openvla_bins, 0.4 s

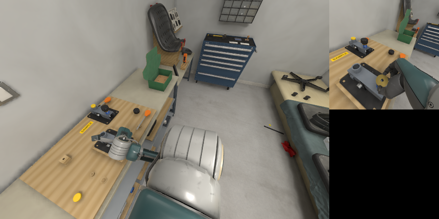R -268 168 640, -47 51 72, 13 -76 63, 20, tips 15 22 124, 15 69 125, 7 45 62, -10 43 56, -22 42 51. Base. Head -68 49. Camera 751, 0 -66 -75

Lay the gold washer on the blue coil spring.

127 132 134 128 128 128 13 128 128 128 128 128 128 128 128 128 128 128 128 128 128 128 128 128 128 128 128
